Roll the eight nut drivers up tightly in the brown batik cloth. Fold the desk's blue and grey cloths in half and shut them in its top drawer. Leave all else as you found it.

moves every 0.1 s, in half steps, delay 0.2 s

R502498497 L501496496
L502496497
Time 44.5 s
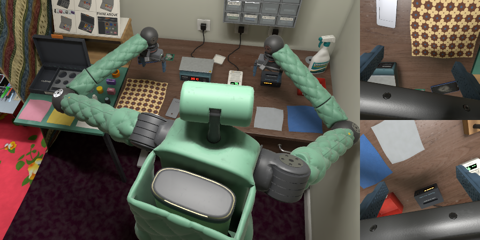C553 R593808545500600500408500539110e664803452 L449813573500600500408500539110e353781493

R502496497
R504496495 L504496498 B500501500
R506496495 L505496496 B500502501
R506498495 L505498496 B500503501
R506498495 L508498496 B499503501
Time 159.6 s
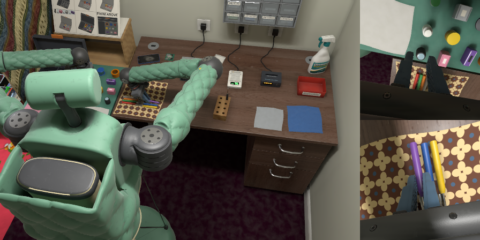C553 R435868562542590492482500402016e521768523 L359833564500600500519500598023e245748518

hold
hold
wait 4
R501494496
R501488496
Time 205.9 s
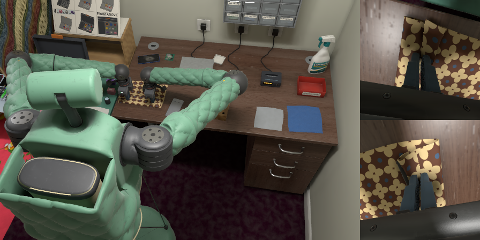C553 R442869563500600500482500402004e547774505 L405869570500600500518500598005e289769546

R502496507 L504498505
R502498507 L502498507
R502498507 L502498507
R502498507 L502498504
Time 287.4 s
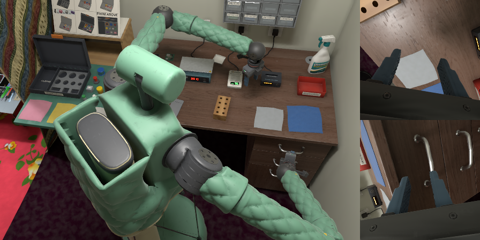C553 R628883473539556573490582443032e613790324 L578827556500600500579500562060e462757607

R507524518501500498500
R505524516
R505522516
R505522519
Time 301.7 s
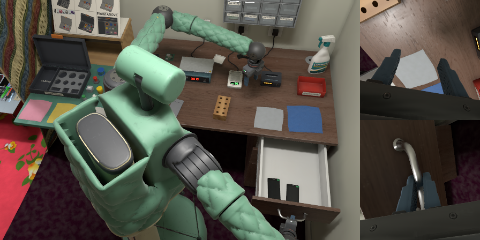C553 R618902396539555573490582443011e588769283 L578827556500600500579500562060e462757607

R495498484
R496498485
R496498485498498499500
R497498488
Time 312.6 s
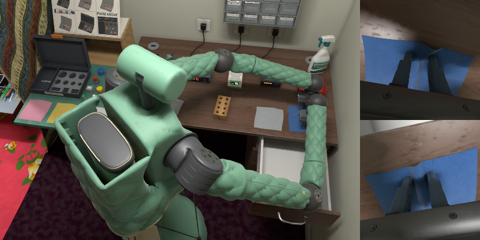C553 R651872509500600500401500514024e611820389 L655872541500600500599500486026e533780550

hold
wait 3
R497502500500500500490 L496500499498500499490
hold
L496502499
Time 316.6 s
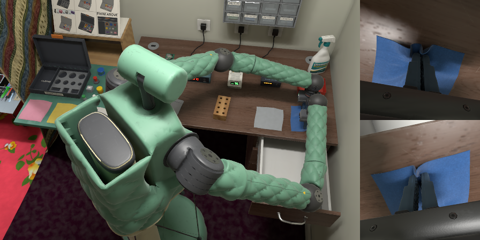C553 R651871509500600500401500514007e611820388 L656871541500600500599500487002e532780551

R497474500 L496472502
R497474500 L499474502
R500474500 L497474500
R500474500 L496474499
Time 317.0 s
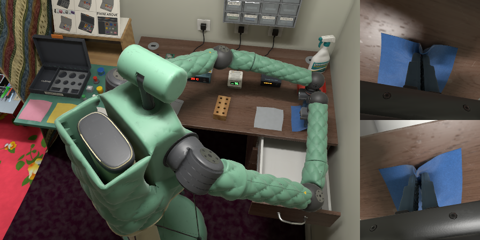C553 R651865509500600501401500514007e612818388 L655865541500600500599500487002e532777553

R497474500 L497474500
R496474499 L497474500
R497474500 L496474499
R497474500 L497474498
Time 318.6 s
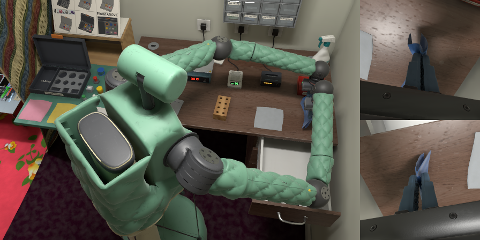C553 R651848509500600500401500514007e616813389 L655848541500600500599500487002e531768559

L496496499
hold
R496496499
R494496501
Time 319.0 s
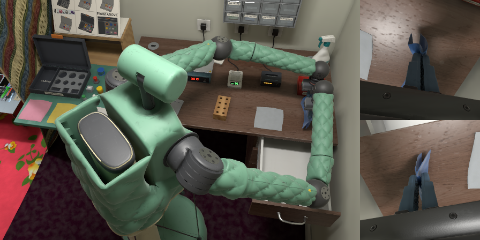C553 R651848509500600500401500514007e616813389 L655848541500600500599500487002e530768559

hold
R497496500
hold
hold
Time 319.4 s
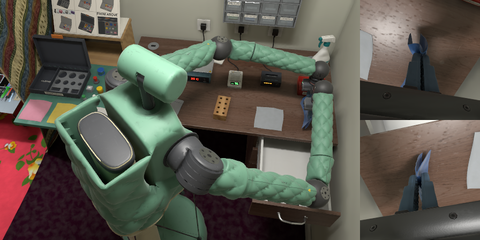C553 R651848509500600500401500514007e616813389 L655848541500600500599500487002e531768559

hold
hold
hold
hold
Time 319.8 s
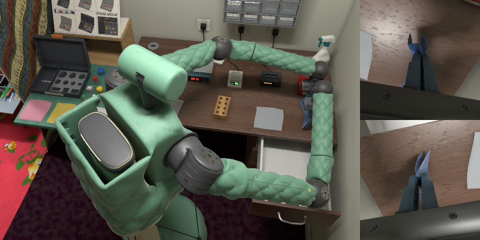C553 R651848509500600500401500514007e616813389 L655848541500600500599500487002e531768559

R498494486501490498500 L487494488500490500500
R499490472501480498500 L475492473500480500500
R498492466500476500500 L470492467500478500500
R497496465500476500500 L470494467499478502500e501506496
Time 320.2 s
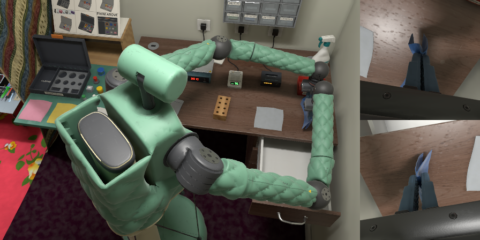C553 R651847506500600500400500506007e617812385 L653847538500600500600500494002e529768561

R496496469500478500500 L471498468499476502500
R497496470500478500500 L473496467500476500500
R496498469500478500500 L471498465500476500500
R496496469500478500500 L471496468500478500500
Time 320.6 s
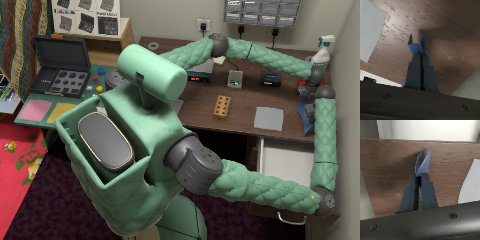C553 R651847499500600501401500488007e617810378 L647847530500600500599500512002e526768564

R497496470500478500500 L473496467500478500500
R497496470498478499500 L472496464500478500500
R496496472497476500500 L471496463499478502500e502510494
R496496472499476502500 L472496464499476502500e502506494
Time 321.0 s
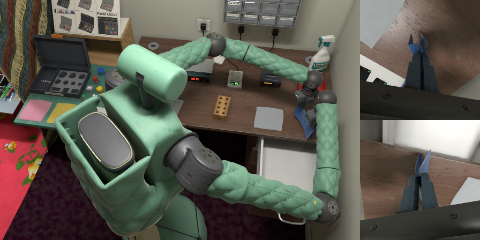C553 R651847492500600500404501472007e618808371 L641847523500600501596500529002e524769566

R496496472500478500500 L474496465500476500500
R495496474500478500500 L472496464500478500500
R495496474500478500500 L471496463498478499500
R494496475500478500500 L473496462498478499500
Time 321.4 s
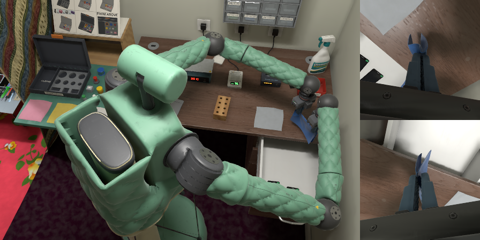C553 R650847486500600500411500455006e618806364 L636847514500600500589500545002e522769568

R494496475500476500500 L475496461500476500500
R497496475500476500500 L473496459500476500500e508508489
R495498476500478500500 L473498459500478500500
R494498475500478500500 L475498461500478500500
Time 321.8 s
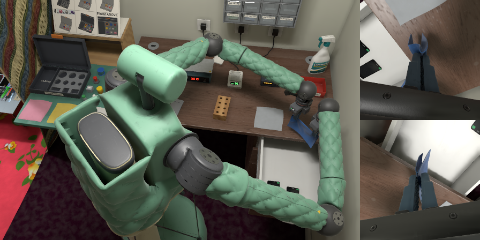C553 R650847480500600500422500438006e619804358 L630847505500600500578500562002e522770568

R494498478501478498500 L476498462501476498500
R496498479502476497500 L476498462501476498500
R496500482504476495500 L478502463504476498500
R496504485504478495500 L479504464505478496500
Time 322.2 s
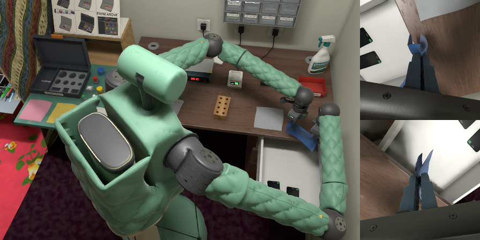C553 R649847475501600501432502426004e618802352 L626847497501600501568499574002e522772568

R497506488506478495500 L483506467506478495500
R498506489509476494500 L483506467506476495500e515508481
R497506490509476494500 L483506467509476494500
R497506490509476494500 L484506468509476494500
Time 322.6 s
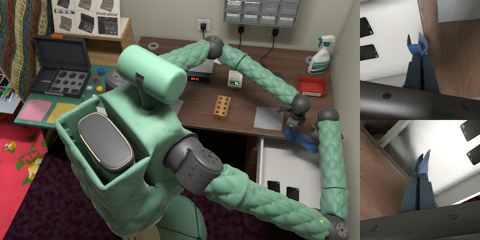C553 R649849472505600508449509415003e617801346 L622849488504600507551492585002e523773566

R497506490509476494500 L485508466509476494500
R497506490509476494500 L485508466511476496500
R497508490511476496500 L485508466511476496500
R495510494510478497500 L487508470510478497500
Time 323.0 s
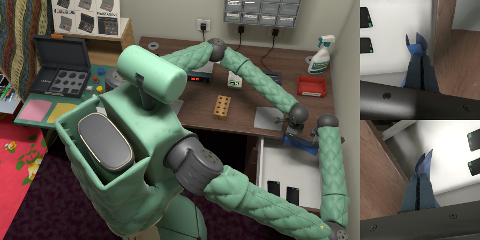C553 R649851470506599515464516408003e615800339 L619851482506599515536484592002e527775561

R495512494510480497500 L489512474511480496500
R496514495512482497500 L490516477512482497500
R497520498515488496500 L492522484514486498500e523508463
R497526500515492496500 L494526491514492498500
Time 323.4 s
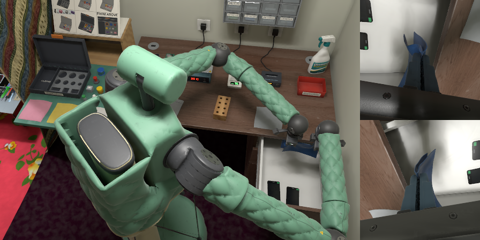C553 R648855469505597524479524405003e613799333 L617855476505597524521476595002e531777555

R498530503515494496500 L496530495515496496500
R498534503515498496500 L496536502515498496500
R499536504515500496500 L498536503515498496500
R499536504515500496500 L498536506515498496500
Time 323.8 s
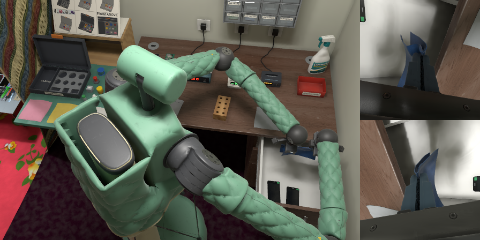C553 R648862469506593535484536408003e610801329 L617862475506594535517465592002e534778549

R496536505515500496500 L499536504516500495500
R499538504517500498500 L499536504518502496500e518512463
R499538504518500496500 L496538505517500498500e519512462
R499532504515500496500e488518496 L498532503514500498500
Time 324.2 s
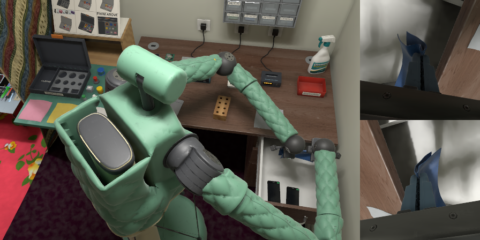C553 R649871470508588546484547413003e606805325 L617871476508588546516453587002e537781543

R498518503510500497500e496510502 L498518503510500497500
hold
hold
hold
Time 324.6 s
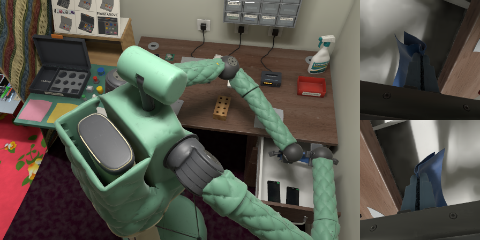C553 R649876471509584553486554417003e604807324 L617876476509585553515447583002e539782540

hold
L498498499
hold
L497498500
hold
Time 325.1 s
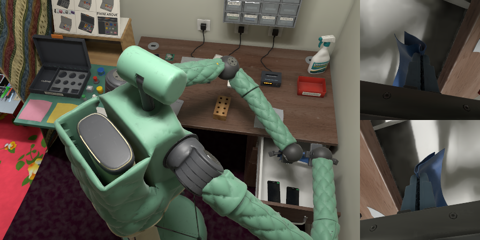C553 R649876471509584553486553417003e604807324 L617876476509585552515447583002e539782540

hold
R498504509 L498504509
R501512518 L501512518
R500514523 L502514524503500500500
R501514521503500500500 L500514523
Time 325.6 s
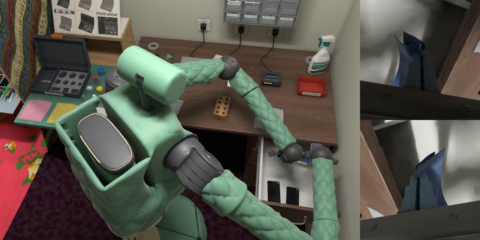C553 R649877472509584553486553417003e605808326 L617877478509585552515447583002e538783540

R501514521 L500514520503500500500
R500512520503500500500 L501512521503500500500
R501512521504502498500 L500512523504500498500
R501514521 L501514521
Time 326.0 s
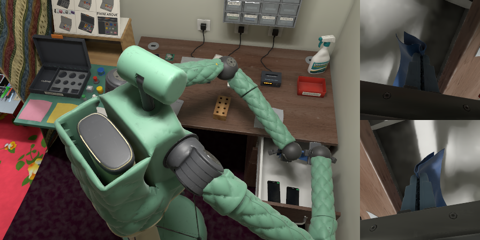C553 R650881477509584554486555418003e604812330 L618882483509584554515445582002e537784541

R501514518503500500500 L501514518503500500500
R501512516 L501512518
R500514513501500498500 L500514513
R500514510 L498516509501500498500
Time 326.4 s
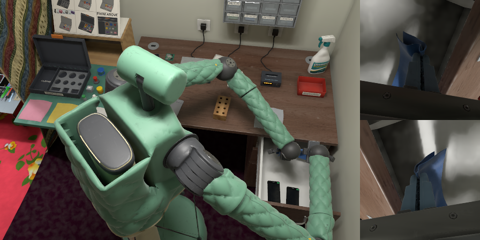C553 R650885481510582556485557419003e604815334 L619885487510582556515443581002e537786542

R498514506 L498516506
R498516503 L498516503
R500516500 L497514500e506510482
R498512499 L498514499
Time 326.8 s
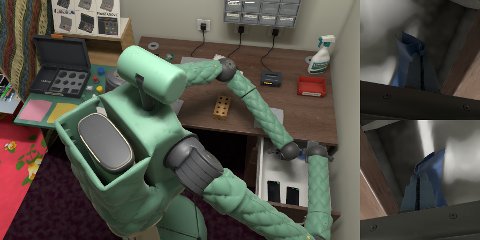C553 R651889483510582556486557419003e603818336 L619889489510582556514443581002e536788541

R496510495 L498510496
R494510491497500500500 L494510491497500500500
R497506488 L495506486
R495506486497500500500 L495506486497500500500
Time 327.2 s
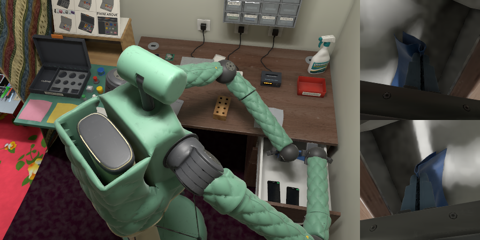C553 R650893482510583555485556419003e603818336 L619893488510583556514444581002e536789539

R494506485497500500500 L495506484497500500500
R495506486496500499500 L494508485497500500500
R496508485494500501500 L495508486494500501500
R495508486494500501500 L497508488494500501500
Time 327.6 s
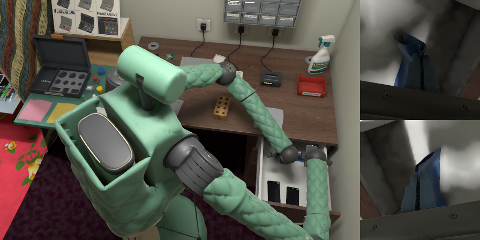C553 R650895479510584554485555418003e602818334 L619895485509584554515445582002e536792538

R495508486494500501500 L495508486494500501500
R495508486494500501500 L495508486494500501500
R497506488494500501500 L496506489494500501500
R496506489494500501500 L496508489
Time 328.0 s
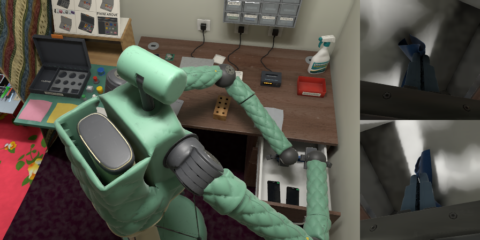C553 R649898476509586550485551415003e602817333 L618898481509586550515449585002e536794537

R496508489494500501500 L494508488496500499500
R497508488494500501500 L495508486494500501500
R497508488494500501500 L496508489494500501500
R494508488494500501500 L494508488494500501500
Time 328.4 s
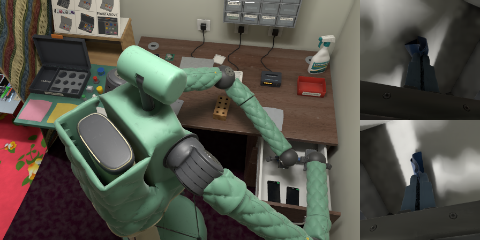C553 R649900474508588547485547413002e602817333 L618900479508588547515452586002e535796536

R494508488494500501500 L494508488494500501500
R495508486494500501500 L497508488494500501500
R497508488496500499500 L497508488494500501500
R497508488494500501500 L495508486494500501500
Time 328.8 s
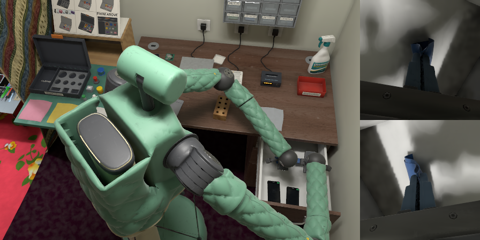C553 R648902471507590543484544411002e602817333 L617902477507590544516456588002e534798536

R496508489494500501500 L495508486494500501500e500510487
R496506489494500501500 L496508489494500501500e502508487
R495506486494500501500 L496506489494500501500
R495506486494500501500 L494508488494500501500
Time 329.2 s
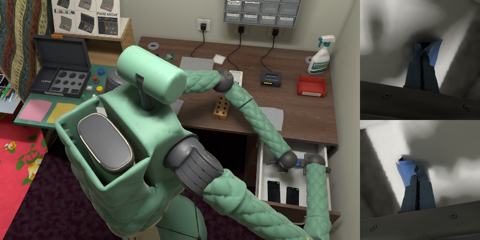C553 R648905468507592540484540410002e602817333 L617905474507592540516460590002e534800535

R496508489494500501500 L496508489494500501500
R496508489494500501500 L496506489494500501500
L496504492
L497500498
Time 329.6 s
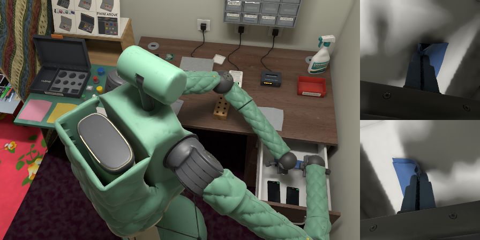C553 R648907465506593536484536408002e602817333 L616907471506593536517464592002e533802534

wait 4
L497496500
hold
hold
R498500496501500498500 L498498496
R497502490 L498502493501500498500
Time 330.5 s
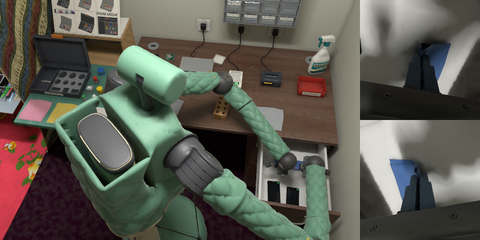C553 R647908465506594535484535408002e602817333 L616908470506593535517465592002e533802534

R496504489501500498500 L497504490
R497504490 L497504490
R497504490 L496504492501498498500
R496504492503500500500 L496504492
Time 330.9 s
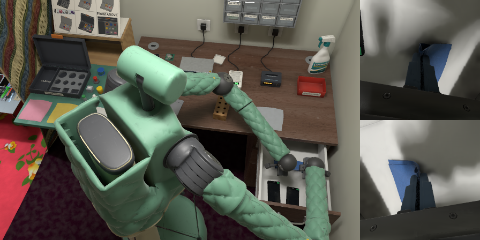C553 R647909463507593536484536408002e602817331 L616909469506593536517464592002e533803532

R496504492 L496504492
R497504490 L496504492502500501500
hold
hold
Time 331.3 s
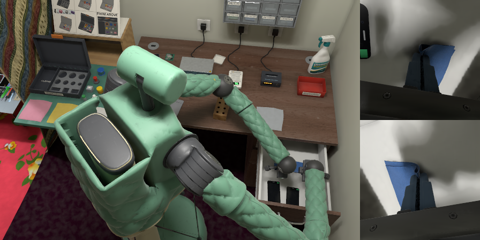C553 R647911461507593537484538409003e601817329 L615911467507593536516463592002e534805530

hold
R499496502500500500510 L498498499500502497511
hold
R498496499
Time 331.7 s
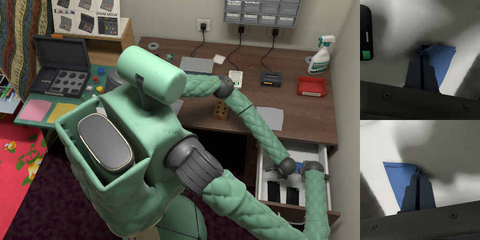C553 R647911461507593537484538409013e601817329 L615911466507593537516462591002e534805530

R497496498 L500496497
R496496495 L499496494
R496496492 L496496492
R496496492 L494496491
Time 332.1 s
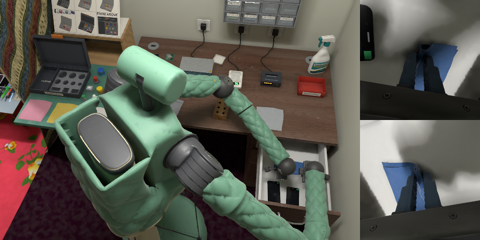C553 R647911460507593537484538409013e601816329 L616911466507593537516463591013e534805530

R496496492 L496496489
R496496489 L496496489
R497496488 L496496489
R497496488 L497496490
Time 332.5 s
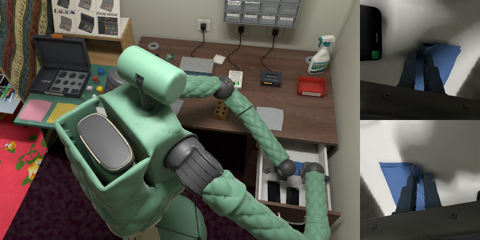C553 R646911458507593537484538409013e600815327 L615911463507593537516463591013e534805528

R496496489 L497498490
R496496489 L496498489
R496494489 L494496488
R497492490 L496492489
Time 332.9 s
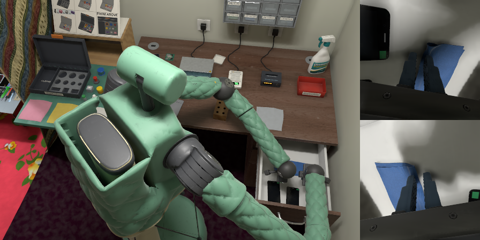C553 R646911455507593537484538409013e600814325 L615911461507593537516463591013e534806527

R497490490 L496488489e508496486
R494484491497500500500 L497484490497500500500
R494478491 L497478490
R497472490494500501500 L496474492496500502500
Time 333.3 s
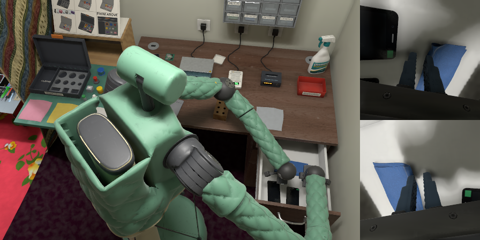C553 R645909453506593536484537409013e600813323 L614909459507593536516463592013e535805526

R499470492494500501500 L496470492494500501500
R498468493494500501500 L496470492494500501500
R496470492 L496470492
R494470491497500500500 L496470492497500500500
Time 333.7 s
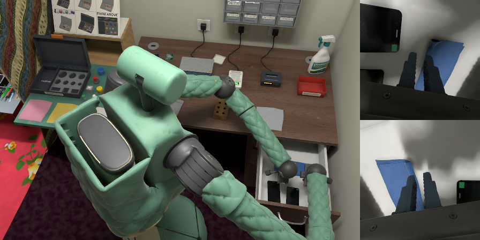C553 R645904451506594533484533407013e601809321 L614904457506594533517467593013e535803529

R496472492494500501500 L496472495494500501500
R498480496 L495482496
R497492500
L498496499
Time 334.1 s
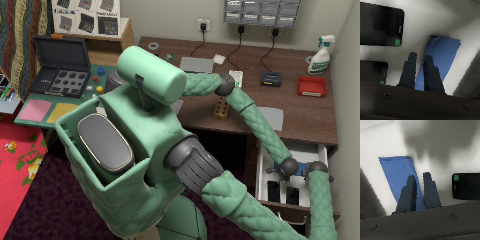C553 R645899450506595530483531406013e602807320 L613899455506595530517469594013e535801531

hold
hold
hold
R495472504500500500522 L500472503500500500522e508486496
R495448506 L501448506e511474506
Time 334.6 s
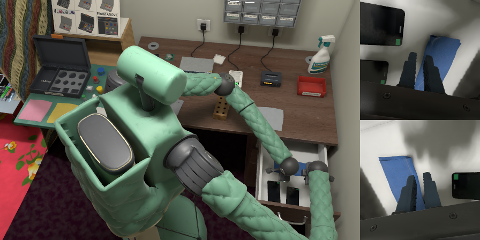C553 R645899450505595530483531406013e602807320 L613899455506595530517469594013e535801531

R497438508 L501440508499498502500e507474510
R497440510 L498442509e503480512
R499438512497500500500 L498438513497500500500e504472518
R495438516496500502500 L495436516e500472523
